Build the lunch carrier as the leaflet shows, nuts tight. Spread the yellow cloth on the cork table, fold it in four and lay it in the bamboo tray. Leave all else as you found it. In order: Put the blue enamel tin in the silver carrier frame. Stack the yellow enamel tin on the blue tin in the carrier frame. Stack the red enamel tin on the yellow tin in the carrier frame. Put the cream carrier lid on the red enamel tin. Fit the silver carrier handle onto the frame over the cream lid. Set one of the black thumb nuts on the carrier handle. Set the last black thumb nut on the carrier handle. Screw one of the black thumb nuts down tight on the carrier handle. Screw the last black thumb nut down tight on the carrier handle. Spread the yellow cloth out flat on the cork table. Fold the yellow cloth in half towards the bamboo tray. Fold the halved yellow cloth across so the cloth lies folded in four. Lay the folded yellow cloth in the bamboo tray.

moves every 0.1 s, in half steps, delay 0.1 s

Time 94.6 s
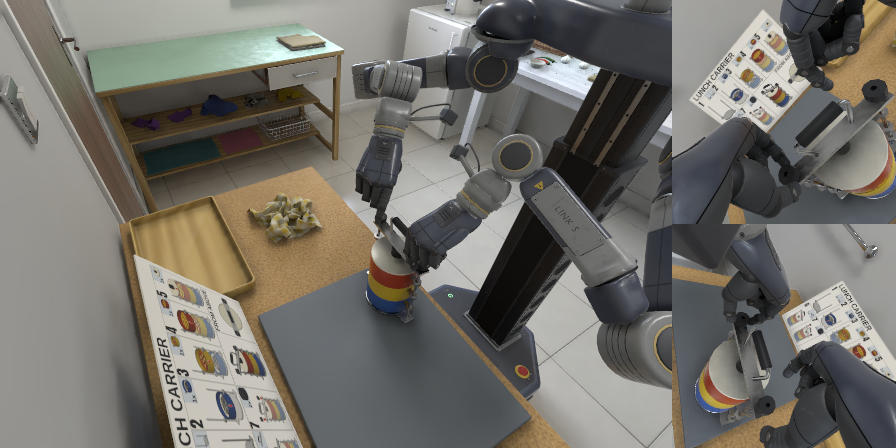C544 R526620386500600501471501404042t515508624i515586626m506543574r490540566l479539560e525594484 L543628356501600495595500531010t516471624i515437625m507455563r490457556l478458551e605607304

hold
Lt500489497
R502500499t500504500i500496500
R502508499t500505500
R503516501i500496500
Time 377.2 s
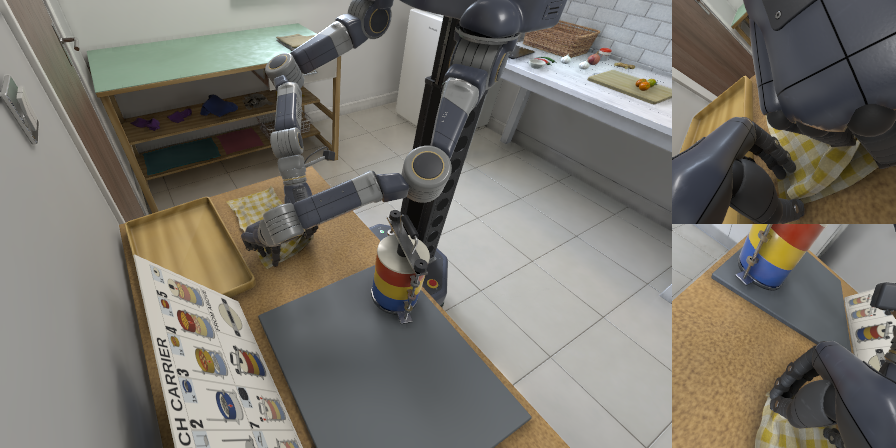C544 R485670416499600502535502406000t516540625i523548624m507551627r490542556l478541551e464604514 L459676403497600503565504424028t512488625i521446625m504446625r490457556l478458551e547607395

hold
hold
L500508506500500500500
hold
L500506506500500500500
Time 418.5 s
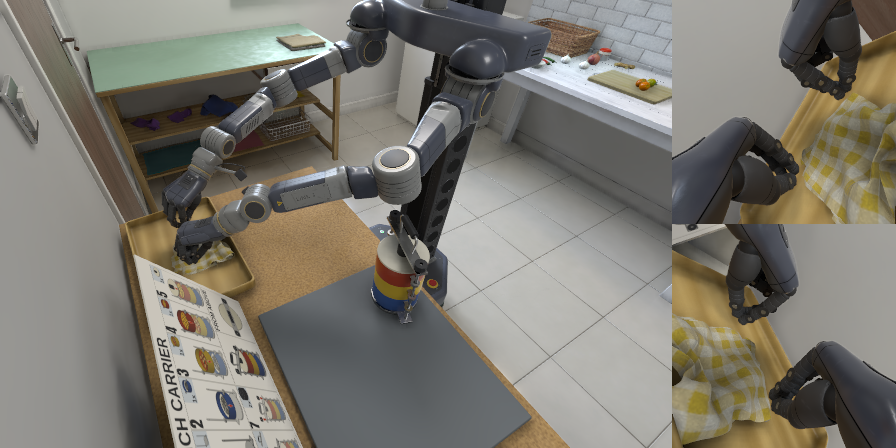C544 R401666417468593481465470411000t514540625i523548625m506550625r490541564l479539558e458617521 L417666389467593481594533497000t515459624i524450625m506450625r490459561l479460555e534607395

hold
Ri501502500r500500499
Rl500500499
hold
R503498503
hold
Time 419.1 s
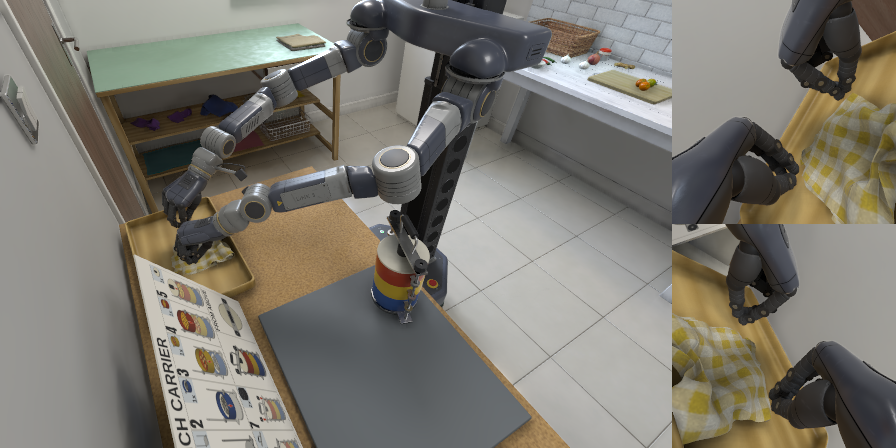C544 R402666417468593481465470411000t514540625i523548625m506550625r490540563l478539557e458617521 L417666389468593481595532497000t515459624i524450625m506450625r490459561l479460555e534607395

Rl501500500
hold
Rt500504498r500500501
hold
Rt500504499
Rt501505499i500501500m500498499r500500499
Rr500500498l500500499
R503504501t500504499i501502500m500499499 L503504503
R503512501r500500499 L503512503
R503518501 L503518501
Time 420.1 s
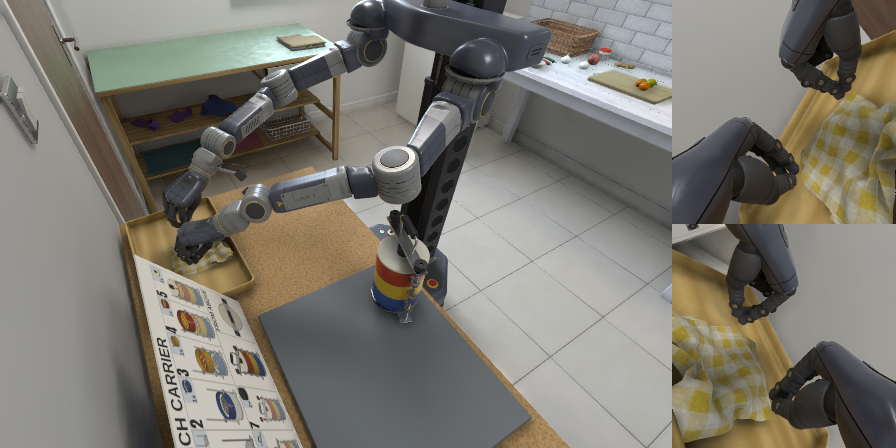C544 R402667417468593481465470411000t514540625i523548625m506550625r490540562l479539556e458617521 L417667389468593481595532497000t515459624i524450625m506450625r490459561l479460555e534607396

R501518502r500500501l500500501 L503518501
R503514501 L503516503
R503512503 L503512503
R501512504 L503512503
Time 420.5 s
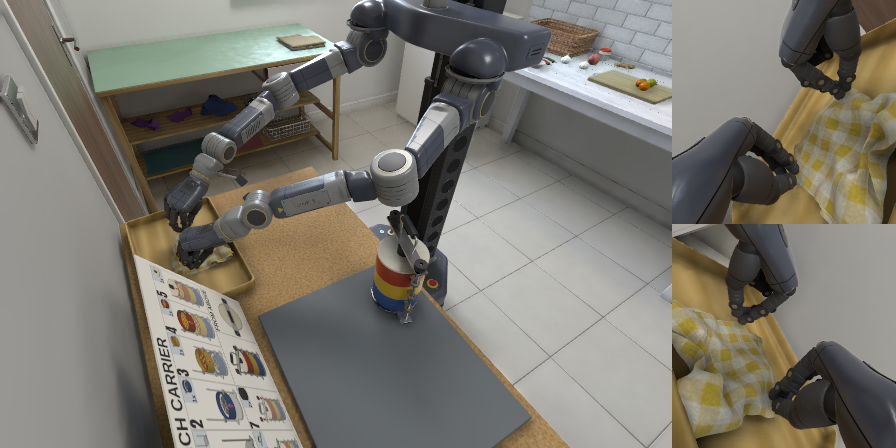C544 R401670417468593481465470411000t514540625i524548625m506550625r490540563l478539557e459618520 L417670388468593481595532497000t515459624i524450625m506450625r490459561l479460555e533610397

R501512502 L501512504
R503512501t501506498i500501500m500496499 L501510504
R503510503t501510496i499498499m499493498r500501498l501500499 L503508501
R503510503t502512496i499497499r500500497l501501498 L503510501t500496499i499503500m500503499
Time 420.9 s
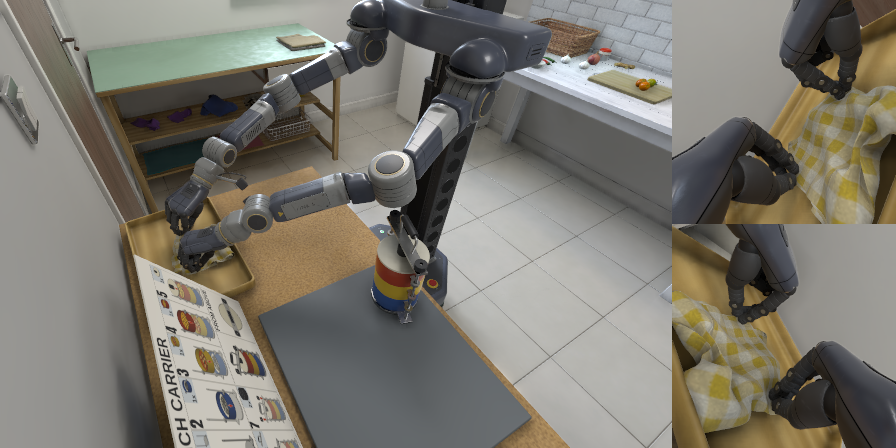C544 R401674417468593481465470411000t514540625i523548625m507549625r490540563l478539557e460620519 L416674388468593481595532497000t515459624i524450625m506450625r490459561l479460555e533612398

R503508501 L503510503t501492497i498505499m499505498r500500499
R503506501r500500497l500501498 L505508503t501491496i498506498r500499498l500499498
Rl500500498 Lt501491497m499506497r500499497
Rr500501497l500500498 L503506503l500499498
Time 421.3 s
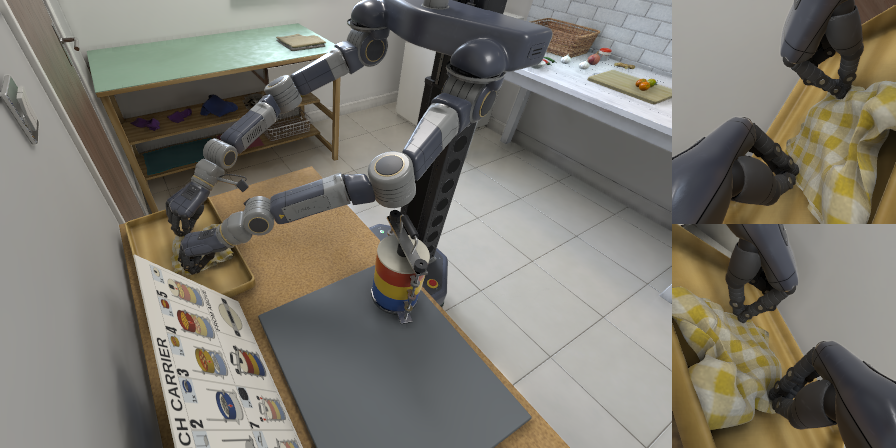C544 R401675417467593481465470411000t514541624i524548625m506548626r490541560l479540555e461620518 L416675388467593481594533497000t515458624i523451625m506451625r490459560l478459554e532613399

R503506501m500494497l500501498 Lr500499498l500500498
Rr500501498l500501498 Lr500499498
Rr499501498l500501498 Lt502491497l500500499
R500506500 L501506502
R497506497r499501499 L498506501
R494506494r500501499 L496506499
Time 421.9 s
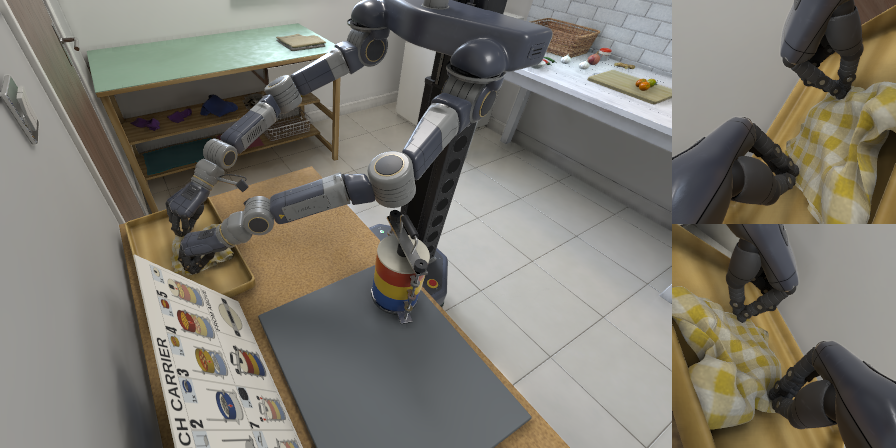C544 R401675417468593481465470411000t514542624i524548625m506548626r490542556l478542551e461620518 L416675388467592481594533497000t514458624i523453625m506451625r490457556l478459551e532613399

R492506494 L494506500
R490504495 L493506498
R490504495 L493504498
R490504495 L493504498
